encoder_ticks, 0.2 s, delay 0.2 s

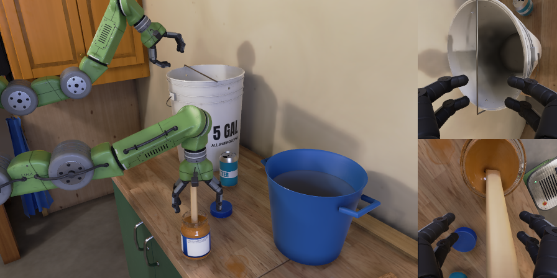R joints 13 13 65 30 128 138 -34, 581 -315 92, 0 0 -100, -86 52 0, 100, tips 18 -58 146, 18 58 146, -18 58 147, -18 -58 147. L joints -7 60 26 62 129 138 127, 748 103 433, 63 -11 -77, -76 13 -64, 55, tips 18 36 135, 18 -35 135, -18 -35 135, -18 35 135. Torso joints 733. Camera 211 -991 634, 48 78 -40, 84 -54 -3
2199,2195,2791,2385,3503,3613,1657,100,18,-58,146,18,58,146,-18,58,147,-18,-58,147,1963,2727,2349,2750,3520,3614,3490,55,18,36,135,18,-35,135,-18,-35,135,-18,35,135,733

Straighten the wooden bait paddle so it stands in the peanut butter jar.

2199,2195,2791,2385,3503,3613,1658,100,18,-58,146,18,58,146,-18,58,146,-18,-58,146,1963,2727,2349,2750,3520,3614,3489,55,18,36,135,18,-35,135,-18,-35,135,-18,36,135,733
